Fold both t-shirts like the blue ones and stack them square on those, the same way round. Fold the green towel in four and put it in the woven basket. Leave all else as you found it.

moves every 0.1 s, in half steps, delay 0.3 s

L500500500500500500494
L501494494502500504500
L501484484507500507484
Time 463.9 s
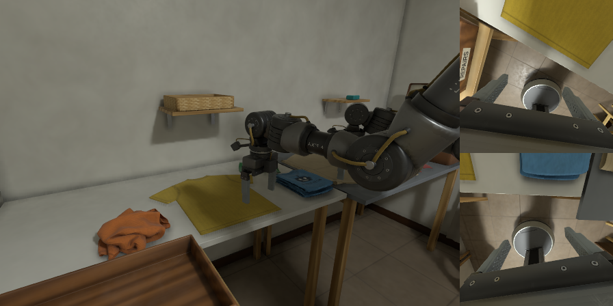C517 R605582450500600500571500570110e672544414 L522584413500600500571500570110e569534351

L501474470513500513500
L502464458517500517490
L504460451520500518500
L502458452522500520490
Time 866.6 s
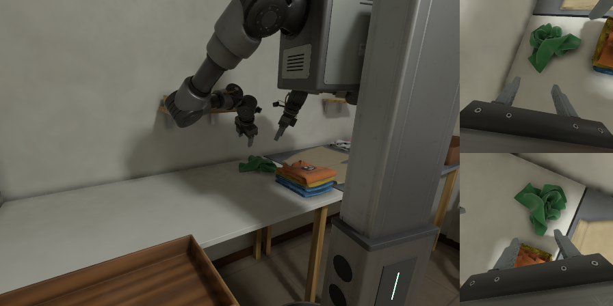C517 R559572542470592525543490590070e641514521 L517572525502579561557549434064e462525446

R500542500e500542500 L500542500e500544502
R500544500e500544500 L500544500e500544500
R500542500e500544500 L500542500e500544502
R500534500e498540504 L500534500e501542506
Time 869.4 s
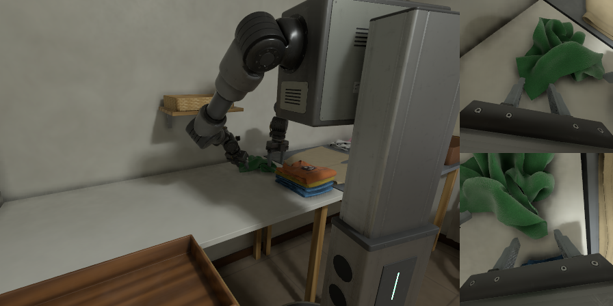C517 R559609547497600504590500544070e614519523 L517613554535577553584500445046e477544458

hold
R500512500 L502506504
R502524500 L504512506
R502536500 L507516509
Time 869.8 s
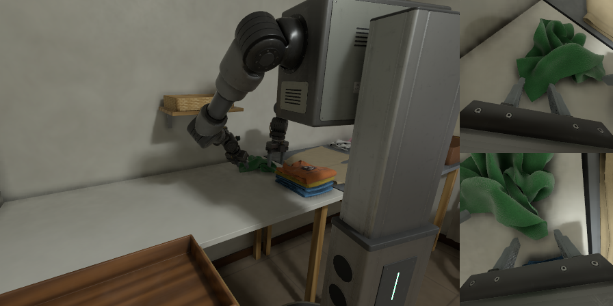C517 R559608547497600505590500544070e614519523 L517613554535577554584500446046e477544458

R502542500 L507520511
R500538500 L507518511
R500528500 L505514508
R500514500 L502510504500500500497
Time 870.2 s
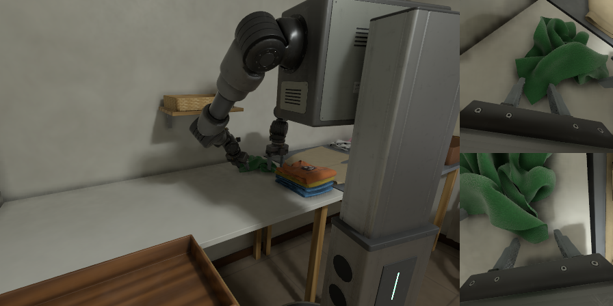C517 R560615547497600505590500544070e612522521 L518616555535577554584500445046e480544460

R500506500
hold
R500502502500500500490 L500510498498500500495
hold
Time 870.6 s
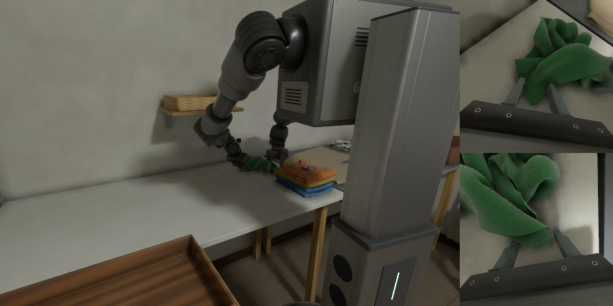C517 R560618546497600505590500544070e611524520 L519617557535576554584500445043e482543462

hold
hold
R498500502500500500492 L500510498498500502495
hold
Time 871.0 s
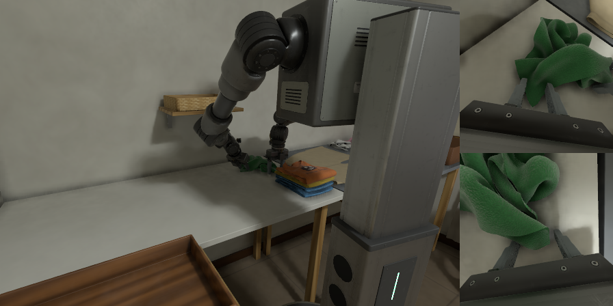C517 R560619546497600505590500544060e611524520 L519617557535576554584500445038e482543462

hold
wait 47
R500500500500500498490 L500508496498500500494
hold
hold
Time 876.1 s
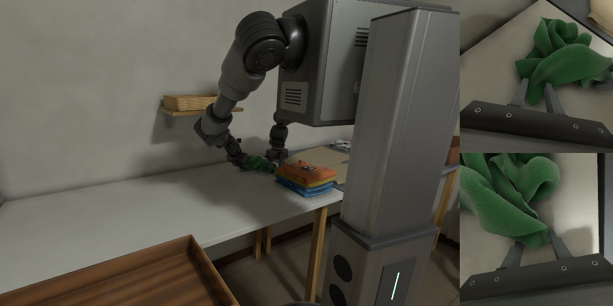C517 R560619547497600505590500544052e611524520 L519617557535576554584500445033e482543462

hold
R500502502500502500492 L500508498498500500494
hold
hold
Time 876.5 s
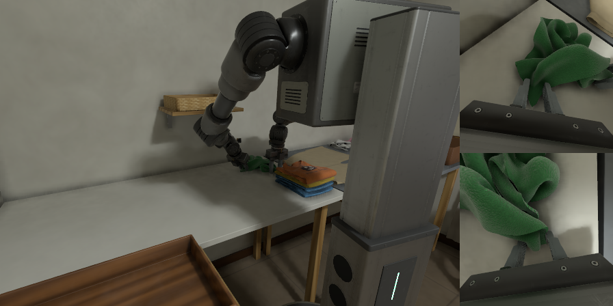C517 R560618547498600505590500544042e610523519 L519617557535576554584500445027e482543462

R500500500
R500500500500498500490 L500508498500500500494
R500500500500500500490
L500508496
hold
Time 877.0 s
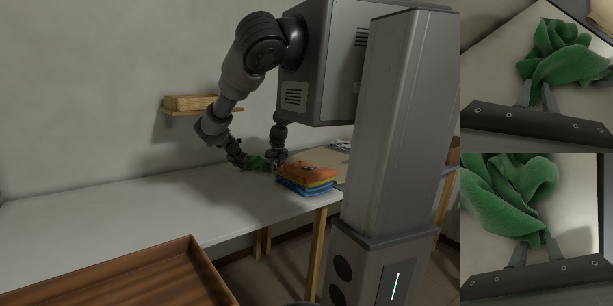C517 R560619547498600505590500544027e610524519 L519617557535576554584500445016e482543462

hold
R500502502500500500492 L500508496498500502494
hold
R500500500
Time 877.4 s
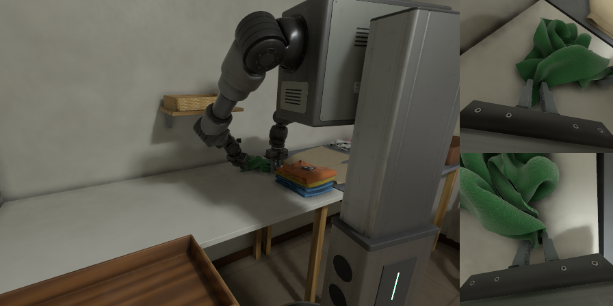C517 R560619547498600505590500544024e610524519 L519617557536576555584500445016e482543461

hold
hold
hold
R500500502500500500493 L500508498498500500497
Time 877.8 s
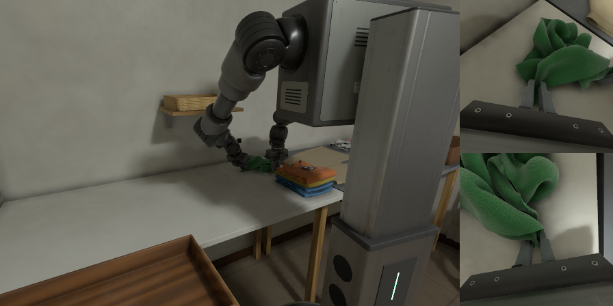C517 R560619547498600505590500544016e611524519 L519617557535576555584501446011e482544461

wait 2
R500502500
R500502500498500500495
R500502500498500500495
hold
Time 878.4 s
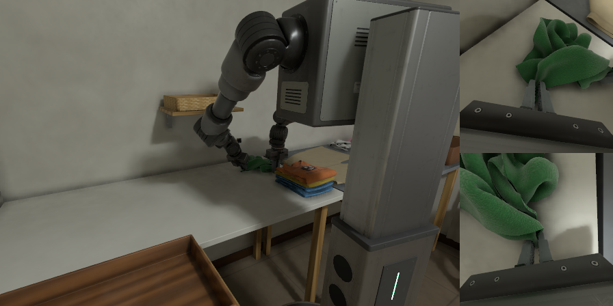C517 R560618547498600505590500544010e611524520 L519617557535576555584500446007e482543461

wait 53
R498502502
hold
hold
hold
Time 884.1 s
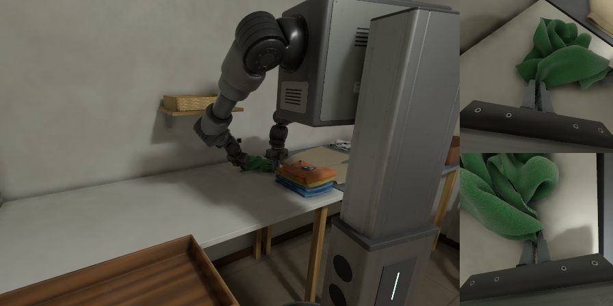C517 R560619547498600504590500544007e610524519 L519617557535576555584500446007e482543461

R500482502502494500500 L497502492498502502500
R500462502504490500500 L497496484499502506500
R500444502506484501500 L496486476501504508500
R500440500506480501500 L498478472501506508500
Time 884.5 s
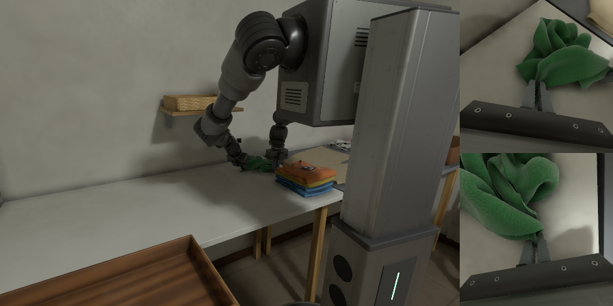C517 R560619547498600504590500544007e611523520 L519617557535576555584500445007e482543461

R500444500508474499500 L497476470501506510500
R500458498510468497500 L497480468503508512500
R500468498510466499500e517474517 L497484466503508514500
R502472498510466499500 L495486464503508514500
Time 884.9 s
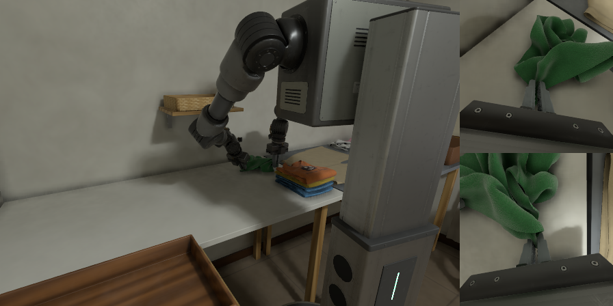C517 R560607547497600509584498554007e617518524 L518613552533578554582505443007e476544456

R502474498510464499500 L499486462503508514500
R500478496510464499500 L497488462503510514500
R500480498510464499500 L497488462501510514500
R500482498510466499500 L497488464501508514500
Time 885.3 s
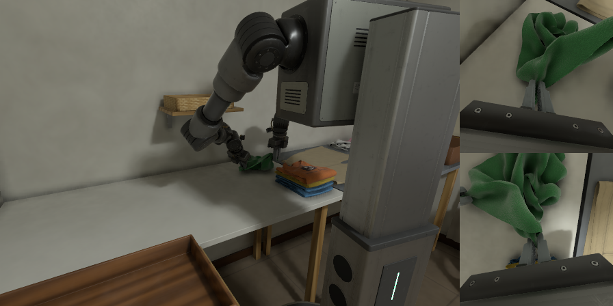C517 R560601547495599515569493572007e620513527 L518610545528580554578514439007e470545451

R500482498512466499500 L497486466503508514500
R502482498512464499500 L499484466503508514500
R502482496512464499500 L499482470503508516500
R500482496510464499500 L500482472503508516500
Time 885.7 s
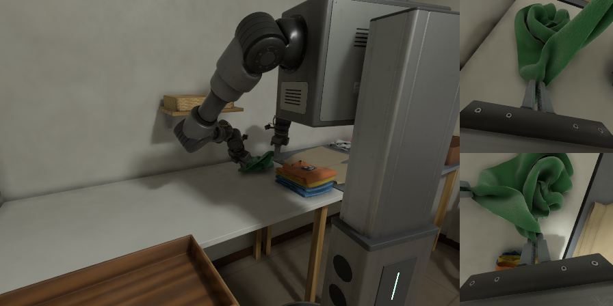C517 R559597546491597520549486586007e624511529 L517607538523581553572522435007e465545447

R500484496510466499500 L498478474501510514500
R500484496510466501500 L500476476501510514500
R500484496512464501500 L500474478503508514500
R502484496512464499500 L500472476503508514500
